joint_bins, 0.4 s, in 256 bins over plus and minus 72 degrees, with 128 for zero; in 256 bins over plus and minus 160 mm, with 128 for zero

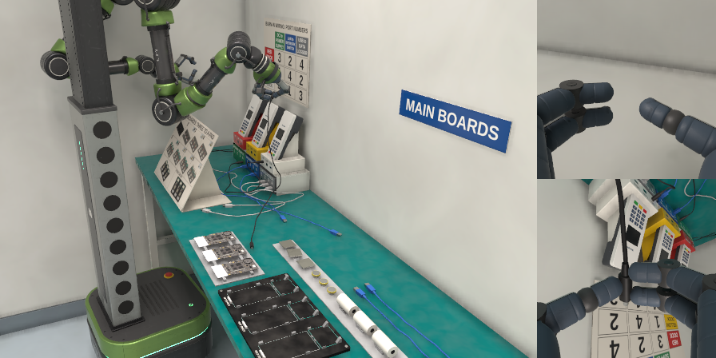R joints 57 -2 138 35 -93 -160, 386 -421 1198, 44 42 -79, -68 73 1, 5, tips 0 -12 129, 12 10 130, -12 10 130. L joints 1 -51 142 -1 -31 1, 391 230 1212, 98 3 19, 19 1 -98, 21, tips 0 19 129, 12 -19 130, -12 -18 131. Torso joints 792. Base. Camera -471 -1793 1557, 48 79 -38, 85 -52 0

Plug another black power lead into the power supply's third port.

76 108 129 59 142 165 0 128 128 128 128 128 128 128 128 128 127 128 128 127 128 129 43 128 128 128 128 128 128 128 128 128 128 128 128 128
